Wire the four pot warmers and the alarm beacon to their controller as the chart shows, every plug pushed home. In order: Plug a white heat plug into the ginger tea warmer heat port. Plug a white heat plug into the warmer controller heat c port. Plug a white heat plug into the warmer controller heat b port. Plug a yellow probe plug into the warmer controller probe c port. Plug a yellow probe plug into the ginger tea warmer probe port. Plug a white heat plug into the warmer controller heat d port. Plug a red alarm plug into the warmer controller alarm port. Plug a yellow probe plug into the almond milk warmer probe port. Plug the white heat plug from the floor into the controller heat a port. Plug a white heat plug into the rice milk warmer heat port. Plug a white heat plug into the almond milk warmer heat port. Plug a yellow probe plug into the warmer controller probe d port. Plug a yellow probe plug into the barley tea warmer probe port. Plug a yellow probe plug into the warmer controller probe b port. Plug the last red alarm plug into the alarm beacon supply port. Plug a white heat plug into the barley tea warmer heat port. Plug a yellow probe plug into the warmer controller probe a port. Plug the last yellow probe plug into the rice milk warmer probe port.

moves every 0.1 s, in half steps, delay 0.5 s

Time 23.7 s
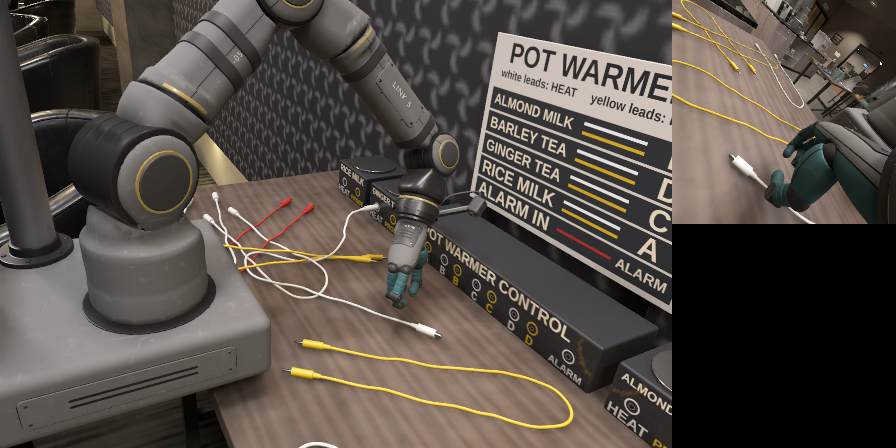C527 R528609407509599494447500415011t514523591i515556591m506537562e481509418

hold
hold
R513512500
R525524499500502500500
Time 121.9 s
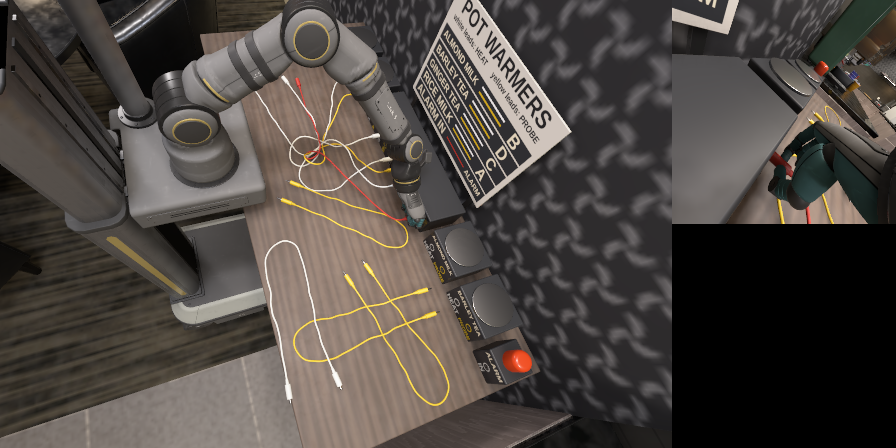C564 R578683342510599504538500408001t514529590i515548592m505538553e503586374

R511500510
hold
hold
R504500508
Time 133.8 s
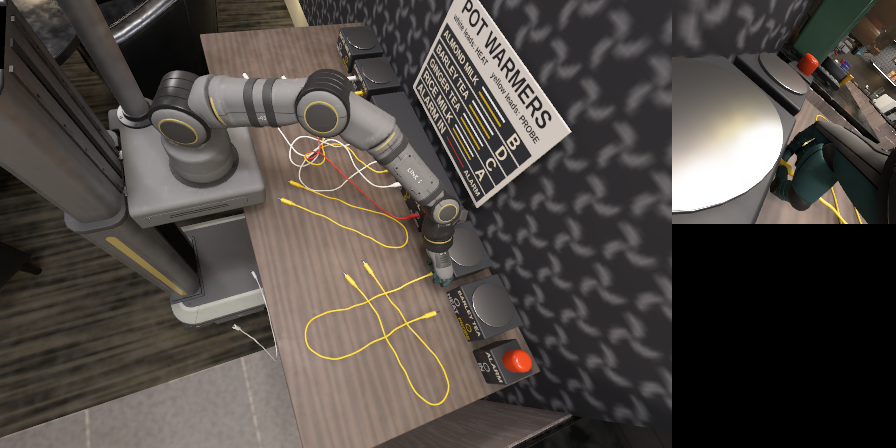C564 R591684306510599503527500404000t512530590i516546592m506537552e512600352

hold
R507500509
R511500510
R513500511
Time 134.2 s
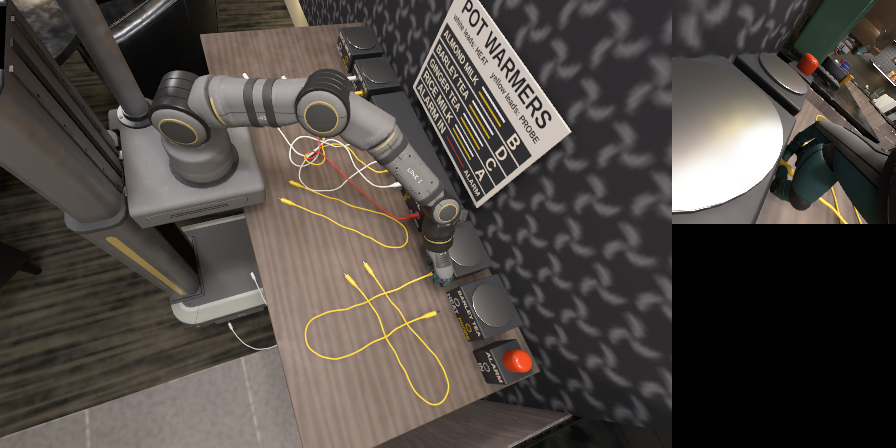C564 R591684306510599503527500404000t513530590i516546592m506537552e512600352

R515502512
R516502510
hold
R514500509
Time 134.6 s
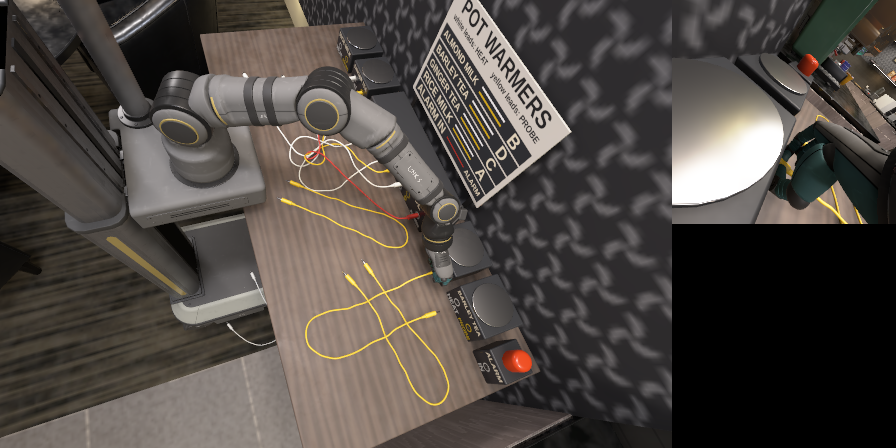C564 R592684306510599503527500404000t515530590i516546592m506537552e512600352

hold
hold
hold
hold
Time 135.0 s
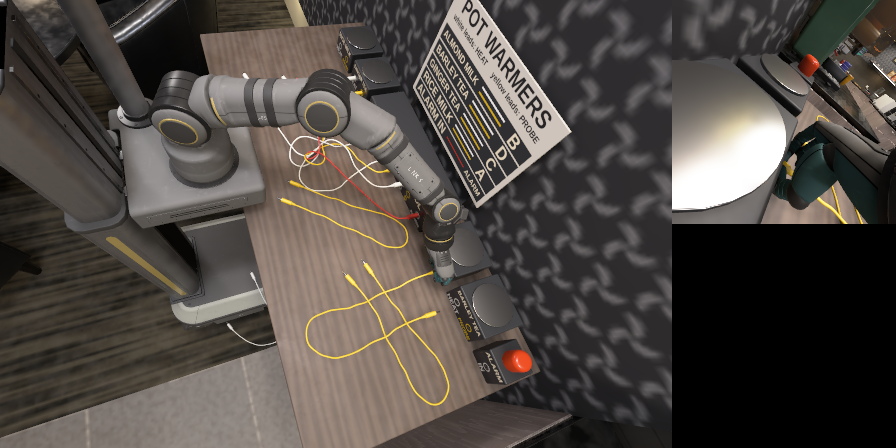C564 R592684306510599503527500404000t514530590i516546592m506537552e512601352

hold
hold
hold
hold
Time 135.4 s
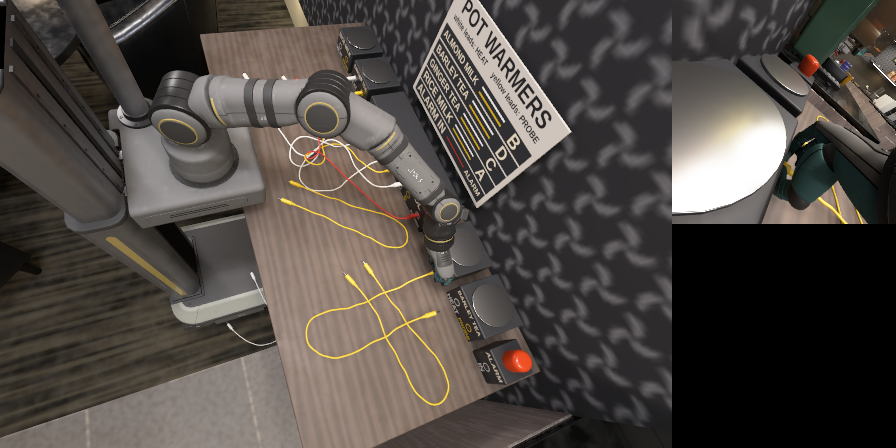C564 R592684306510599503527500404000t514530590i516546592m506537552e512601352

Rt503515492i503484489
R510500508
R504500506
R499502504t503510495i502489493
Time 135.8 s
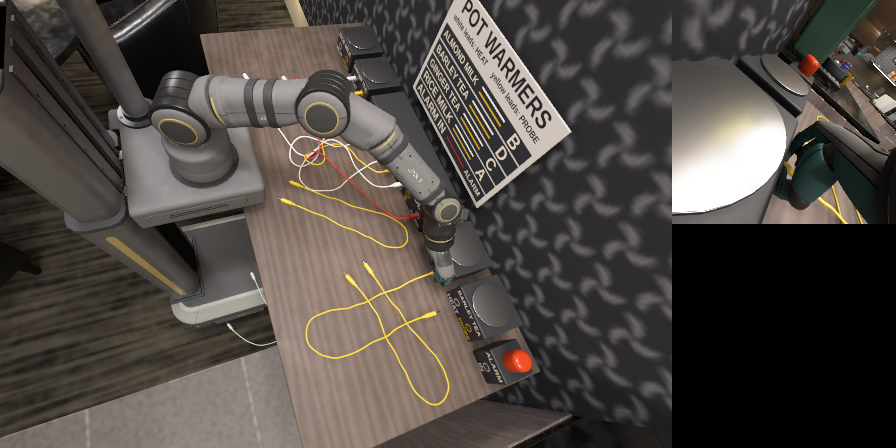C564 R592684306510599503527500404000t514530590i516546592m506537552e512601352

Rt501502499i501497499
Rt500499500i500501500
Rt500498500
Rt500498500i500501499
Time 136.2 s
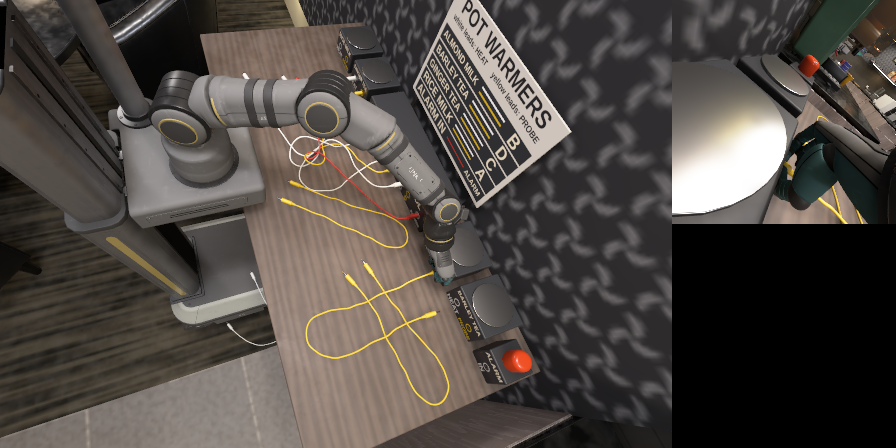C564 R592684306510599503527500404000t513530590i516546592m506537552e512601352

Rt500497500i500501499
Rt500494500i499506499m500499502
Rt501496500i499507499m500500505
Rt501498501m500500506
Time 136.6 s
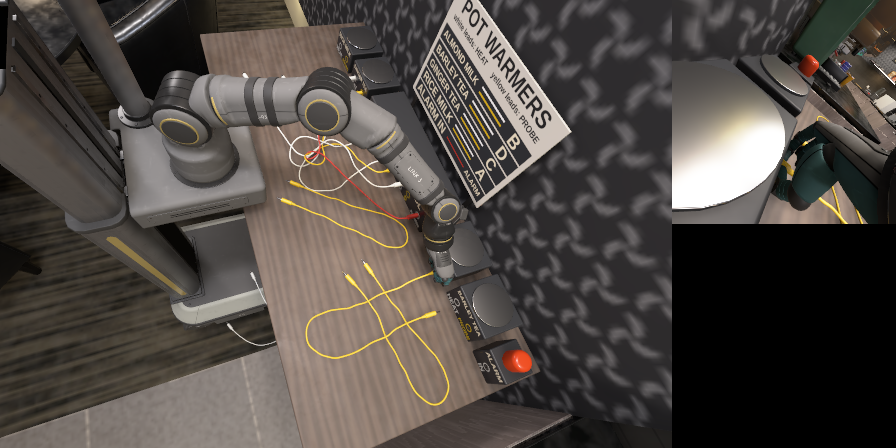C564 R592684306511599503527500404002t513529590i516549593m506537552e512600352

Ri499501500m500500505
R498494499m500500505
R498480499t501500500
R494466498t501499500i500501500
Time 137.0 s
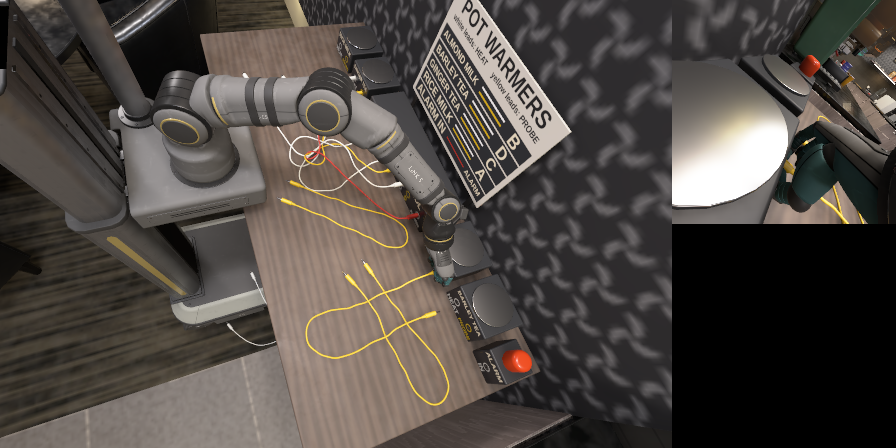C564 R592684307510599503528500404009t513524590i515554591m506537554e512600353

R489454496t500499500i500501500m500500501
R479448493500498500500t500499500
R467448486504492501500
R448452473505484504500
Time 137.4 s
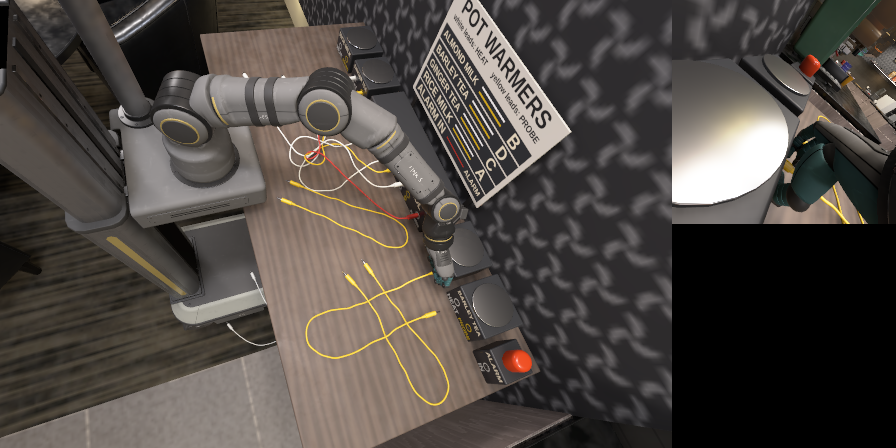C564 R592683307510599503528500404010t514524591i514555591m506537561e512599353

R418454455509474505500e435416454
R392458439511468506500e418412438
R376464430511466506500e404420429
R371472426509468505500
